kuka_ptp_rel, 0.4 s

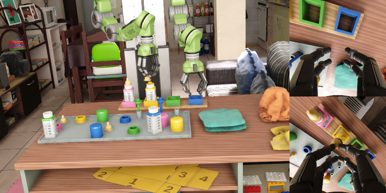R joints -34 -19 73 56 123 143 31, 419 26 175, 1 -1 -100, -59 81 -1, 6, tips 19 -12 146, 18 10 146, -18 6 145, -18 -5 145. L joints 4 -12 58 55 45 -127 -41, 498 227 100, 0 0 -100, -14 99 0, 34, tips 18 25 146, 18 -25 146, -18 -25 146, -18 25 146. Torso joints 775. Base. Camera 2099 88 594, -95 -5 -30, -3 100 -8

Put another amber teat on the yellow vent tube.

R: PTP_REL {A1 -1.88, A2 0.38, A3 -0.52, A4 0.27, A5 -0.22, A6 0.28, A7 1.67}
R: GRIP(0.0)
L: GRIP(34.1)
